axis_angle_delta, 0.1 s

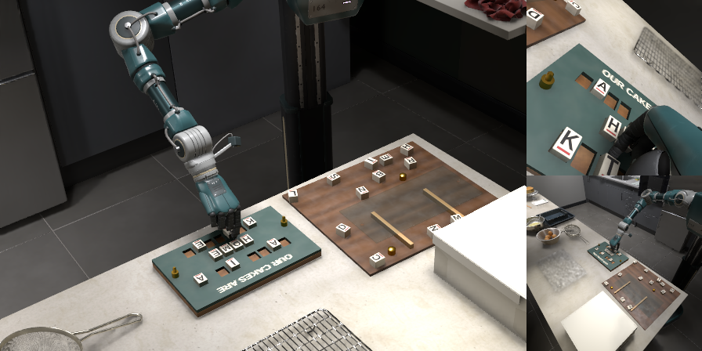R 448 -387 37, 0 1 -100, 96 27 0, 16, tips 15 25 125, 15 66 126, 7 45 63, -10 41 56, -22 41 51. Base. Camera 1990 -693 1268, -80 21 -57, 30 95 -7

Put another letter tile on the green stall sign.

position: 0.1 0.1 0.1; gripper: 1.9; thumb: 0.0 -0.3 0.0; index: 0.0 0.2 0.0; middle: 0.0 0.0 0.0; ring: 0.0 0.0 0.0; little: 0.1 0.0 0.1
base: 0.0 0.0 0.0
